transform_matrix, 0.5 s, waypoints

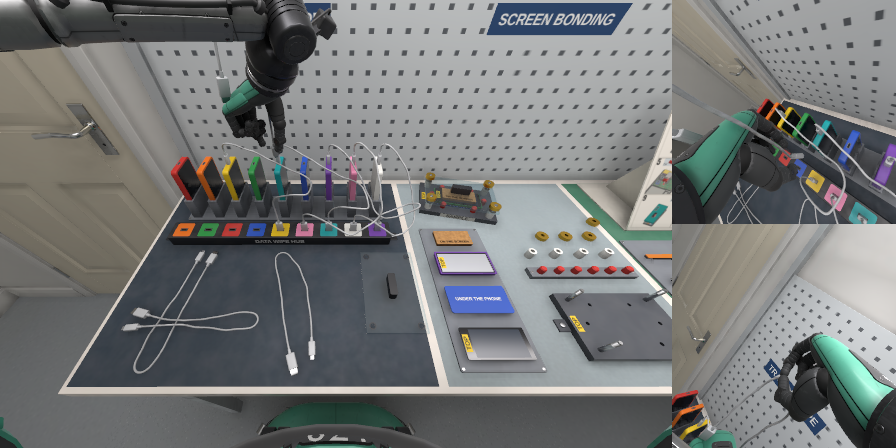R 532 137 519, 43 38 -82, 63 53 57, 0, tips 18 40 107, 20 52 108, 7 45 64, -10 43 57, -21 42 52. L 545 127 247, 7 -4 -100, -53 -85 0, 15, tips 15 -26 124, 15 -68 126, 6 -44 74, -10 -40 66, -22 -39 59. Base. Head 0 43. Camera 118 0 490, 67 0 -74, 0 -100 0
right matrix: -0.652 0.626 0.428 0.532 0.758 0.531 0.378 0.137 0.009 0.571 -0.821 0.519; gripper: 0.000; thumb: 0.018 0.040 0.107; index: 0.020 0.052 0.108; middle: 0.007 0.045 0.064; ring: -0.010 0.043 0.057; little: -0.021 0.042 0.052
left matrix: 0.846 -0.529 0.068 0.545 -0.527 -0.849 -0.043 0.127 0.080 0.000 -0.997 0.247; gripper: 0.015; thumb: 0.015 -0.026 0.124; index: 0.015 -0.068 0.126; middle: 0.006 -0.044 0.074; ring: -0.010 -0.040 0.066; little: -0.022 -0.039 0.059
base: 0.000 0.000 0.000
head: -0.001 0.756

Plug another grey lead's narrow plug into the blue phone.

right matrix: -0.652 0.626 0.428 0.531 0.758 0.531 0.378 0.137 0.009 0.571 -0.821 0.520; thumb: 0.018 0.045 0.104; index: 0.020 0.047 0.105; middle: 0.007 0.044 0.064
left matrix: 0.810 -0.579 0.092 0.505 -0.575 -0.815 -0.074 0.157 0.118 0.007 -0.993 0.247; gripper: 0.027; thumb: 0.015 -0.018 0.125; index: 0.015 -0.076 0.125; little: -0.021 -0.039 0.059
